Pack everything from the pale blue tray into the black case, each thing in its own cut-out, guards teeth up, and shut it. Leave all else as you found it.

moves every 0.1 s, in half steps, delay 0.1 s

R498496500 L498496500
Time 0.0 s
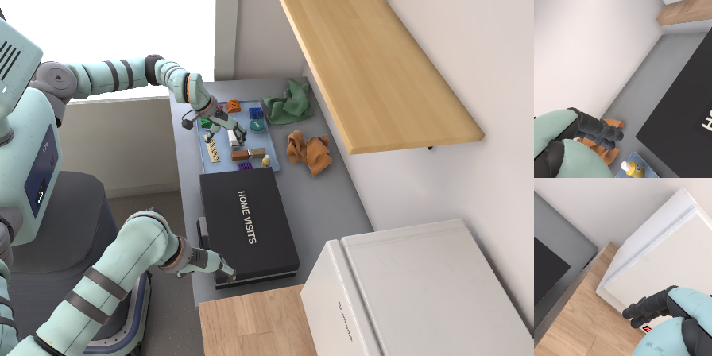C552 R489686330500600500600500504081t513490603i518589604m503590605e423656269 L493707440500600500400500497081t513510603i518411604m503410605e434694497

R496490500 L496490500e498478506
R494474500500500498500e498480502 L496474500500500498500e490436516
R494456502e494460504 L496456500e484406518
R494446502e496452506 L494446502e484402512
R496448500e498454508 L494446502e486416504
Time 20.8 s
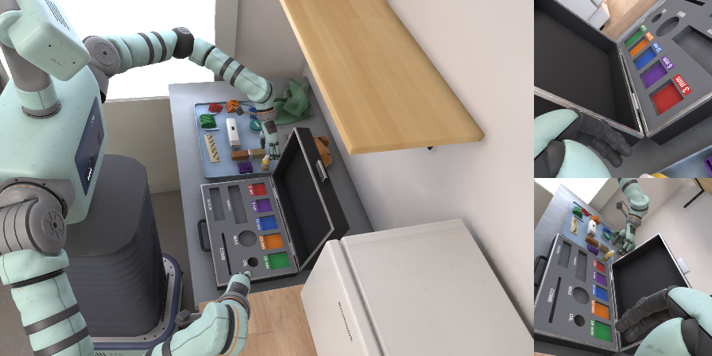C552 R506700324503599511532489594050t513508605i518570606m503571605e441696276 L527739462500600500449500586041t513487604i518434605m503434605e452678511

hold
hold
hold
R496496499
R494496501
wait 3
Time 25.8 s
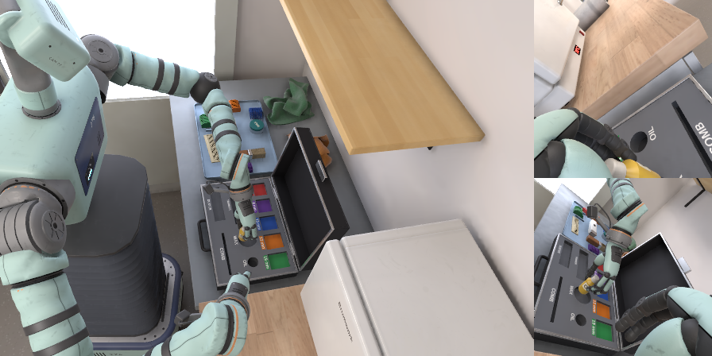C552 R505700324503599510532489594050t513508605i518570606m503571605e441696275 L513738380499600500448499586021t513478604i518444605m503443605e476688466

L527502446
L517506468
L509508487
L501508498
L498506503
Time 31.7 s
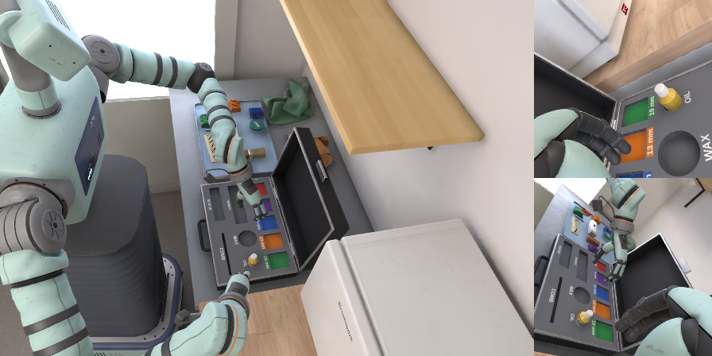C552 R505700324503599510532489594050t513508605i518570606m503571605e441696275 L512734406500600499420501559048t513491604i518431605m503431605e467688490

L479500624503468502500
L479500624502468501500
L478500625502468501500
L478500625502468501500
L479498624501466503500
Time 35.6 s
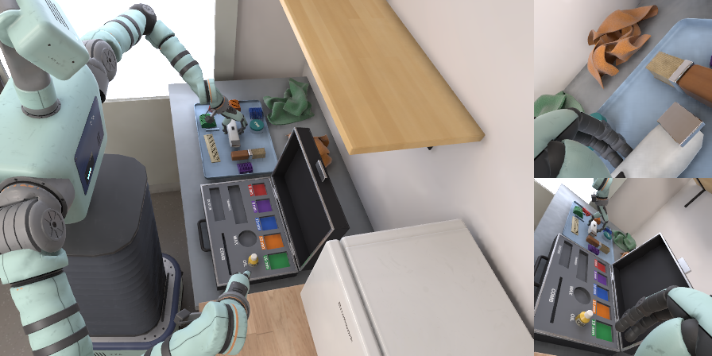C552 R505700324503599510532489594050t513508605i518570606m503571605e441696276 L498753495497600499402497480035t513485604i518437605m504437605e422672526

Lt500496500i500505500m500505500
Lt500501500i499500500m500505500
Lt500496499i499503499m500501499
Lt501487497i499507498m500502499
Lt501479494i500512497m500504498
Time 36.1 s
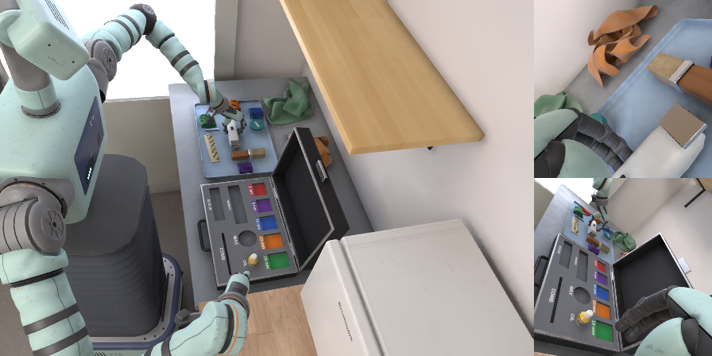C552 R505700324503599510532489594050t513508605i518570606m503571605e441696276 L498753495497600499402497480030t513484605i517440605m504441605e422672526

Lt501479494i500512497m500505498
L498488499i500513497m500507498
L498470499
L500454486t502481495
L502446458
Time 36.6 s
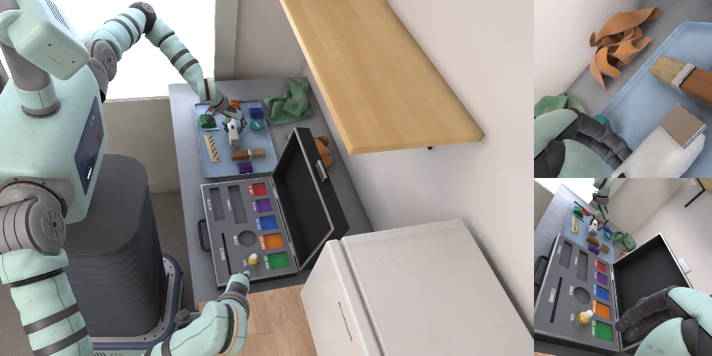C552 R505700324503599510532489594050t513508605i518570606m503571605e441696276 L498749495497600499402497480027t512480604i518441605m504441605e422668527

L505452431
L507470411500498500500
L509486400501498498500
L509492397e556562468
L508496399e561560459
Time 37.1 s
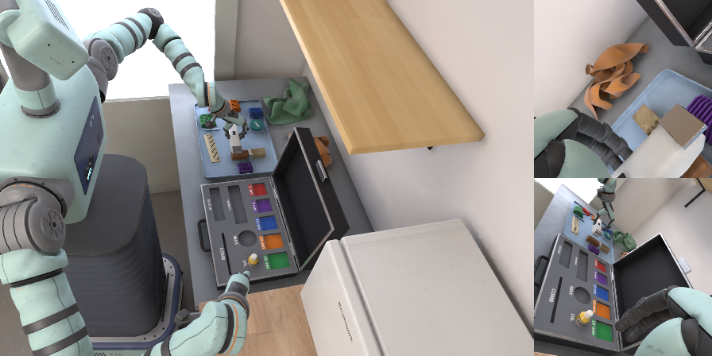C552 R505700324503599510532489594050t513508605i518570606m503571605e441696276 L500741473498600500402498479027t513481604i518442605m504441605e432679522

L506498398498498499500e564560449
L506496398
L506496398
L508498399
L508496399499498497500
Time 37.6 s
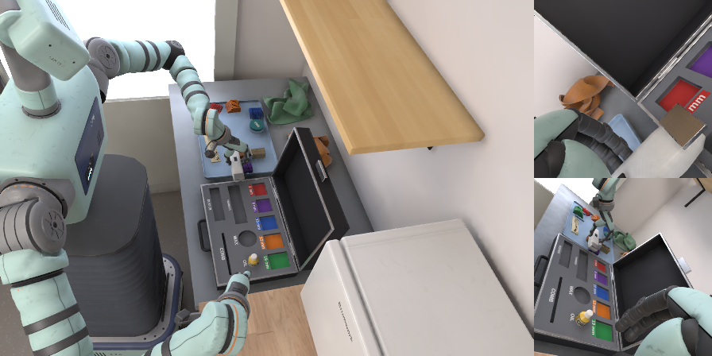C552 R505700324503599510532489594050t513508605i518570606m503571605e441696275 L502741447499600499402499478027t513481604i518441605m504441605e446692509

L507496404
L507496408e546530418
L504496426500498500500e537520431
L503496449e522512450
L500500471e512506472
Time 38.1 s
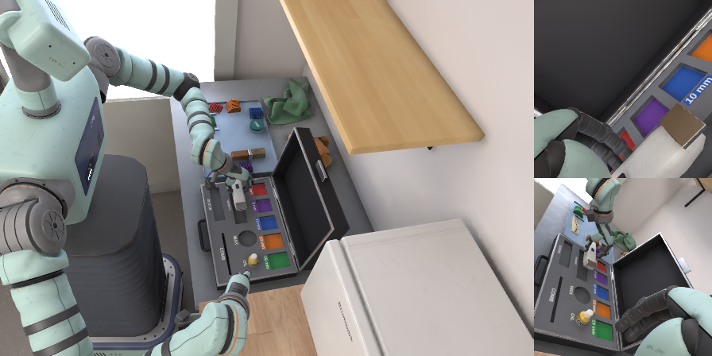C552 R505700324503599510532489594050t513508605i518570606m503571605e441696275 L505741420499600500403499476027t513481604i518441605m504441605e460703485

L497506491
L497508501
L499506504
hold
hold
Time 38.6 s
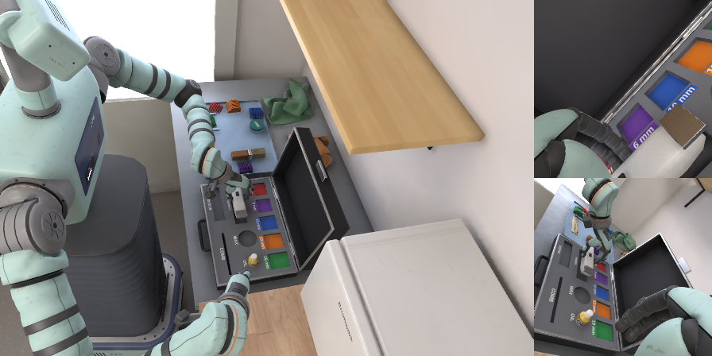C552 R505700324503599510532489594050t513508605i518570606m503571605e441696275 L505744417500600500403499476027t513481604i518441605m504441605e460704484

L497496501
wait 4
L498496503
hold
hold
hold
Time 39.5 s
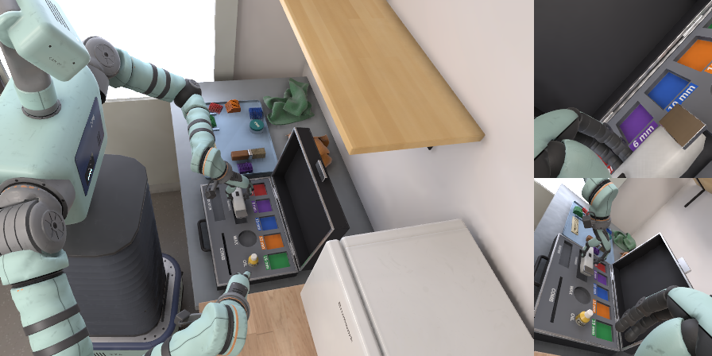C552 R505700324503599510532489594050t513508605i518570606m503571605e441696275 L505744418500600500403499476027t513481604i518441605m504441605e460704484

L498500503497500501500
L498504503496500502500
L499510502498498503500
L497514501
L497514501
L499514502
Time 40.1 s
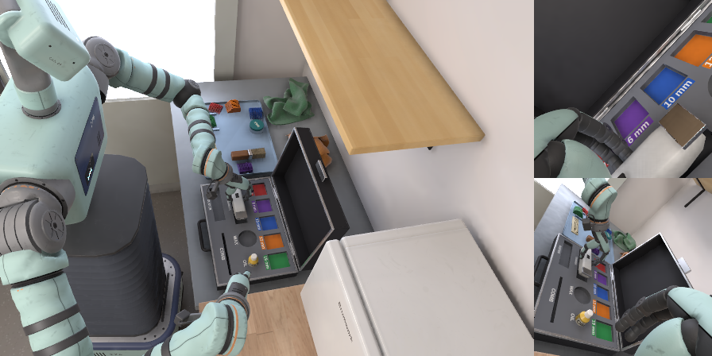C552 R505700324503599510532489594050t513508605i518570606m503571605e441696275 L505747418498600498403497476027t513481604i518441605m504441605e459705484

Lt503481495i499513496
hold
hold
L496498502t501490498i500507499m500503499
Lt499500500i501500500m500499500
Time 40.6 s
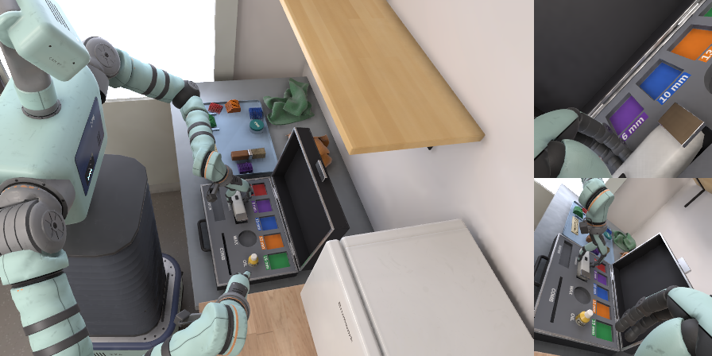C552 R505700324503599510532489594050t513508605i518570606m503571605e441696275 L505749418498600498403497476027t514481604i517442605m504441605e458705484

Lt499501500i500499500
Lt499501500i500498500m500498500
Lt500501500i500498500m500497500
Lt500502500i500497500m500497500
Lt500505500i500495500m500496500
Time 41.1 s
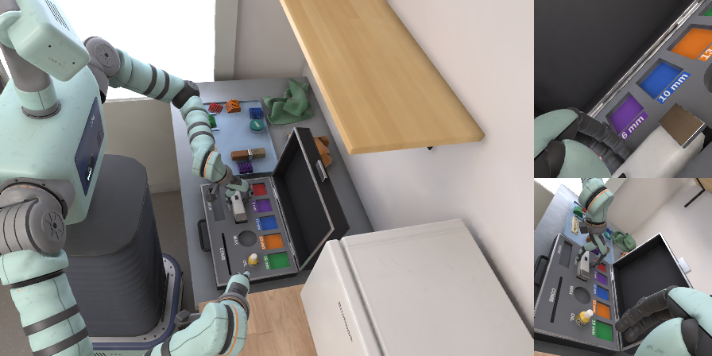C552 R505700324503599510532489594050t513508605i518570606m503571605e441696275 L505749418498600498403497476033t513483604i518438605m503438605e458705484

Lt500504500
hold
Lm500499500
L499488502500502500500m500499500
L499470502
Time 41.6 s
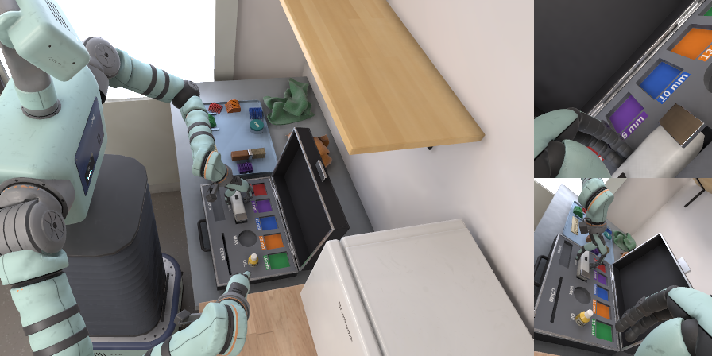C552 R505700324503599510532489594050t513508605i518570606m503571605e441696275 L505748418498600498403497476040t513487604i518434605m503435605e458705484

L500462514498510499500
L503468536498524499500
L502478550501538498500
L502488550501548498500
L503494553500554500500
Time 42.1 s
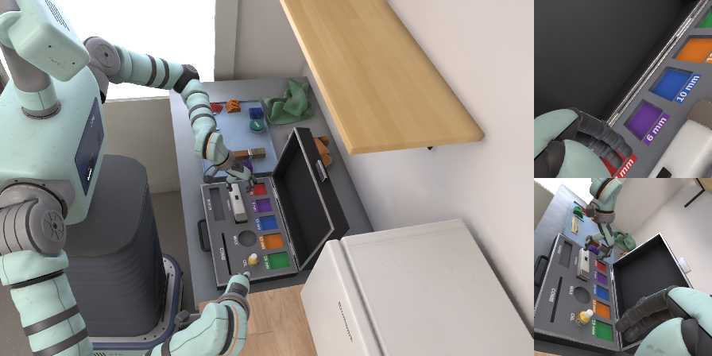C552 R505700324503599510532489594050t513508605i518570606m503571605e441696275 L506742425498600499400498498041t513487604i518434605m503434605e457698494

L505496561500556500500e467436574
L505498568500556500500e466430569
L503498570500556500500
L503496570498558499500
L505498571498558499500
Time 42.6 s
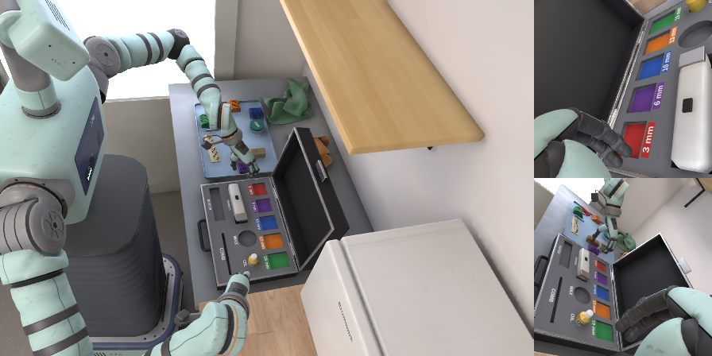C552 R505700324503599510532489594050t513508605i518570606m503571605e441696275 L507742445498600500417498555041t513487604i518434605m503434605e447677515

L507498572498556499500
L508496570498554499500
L507496565499556497500
L504500555501556498500
L503504546499552497500
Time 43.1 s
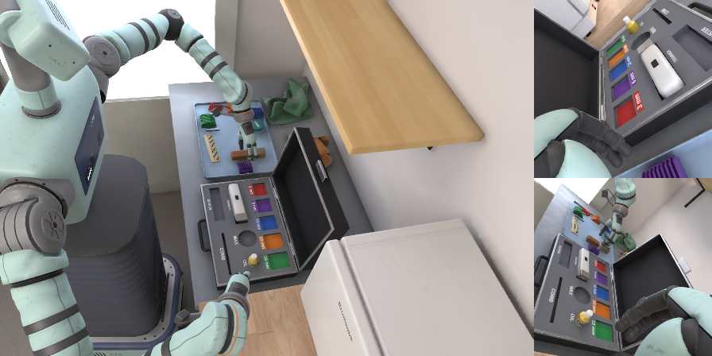C552 R505700324503599510532489594050t513508605i518570606m503571605e441696275 L510742464500600500456499590041t513487604i518434605m503434605e444670519

L501508542498540499500
L501514534500526500500
L500522522
L499518512
L497506505
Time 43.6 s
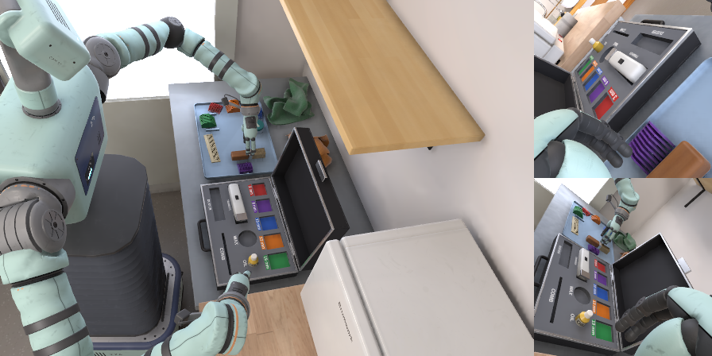C552 R505700324503599510532489594050t513508605i518570606m503571605e441696275 L511746472500600499476501597041t513487604i518434605m503434605e444675518

hold
hold
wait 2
L498498499
L499498497
hold
